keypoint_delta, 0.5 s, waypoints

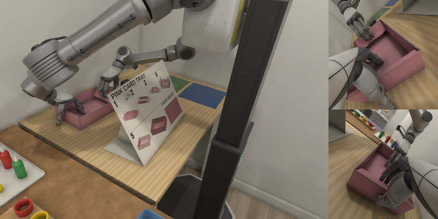R -251 584 1027, -11 98 -16, -54 -19 -82, 39, tips 14 25 133, 25 79 135, 7 81 135, -11 76 131. L -394 615 840, 1 100 2, -55 2 -83, 104, tips 9 10 133, 25 -112 135, 6 -120 134, -11 -113 132. Base. Camera 630, 4 54 84, 100 -7 0

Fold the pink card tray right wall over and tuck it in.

R496504492500497502519510531t499505500i499496500m500497500r500500500 L501505501503497503494503488t500500500i500500500m501511502r500500500 B500500500
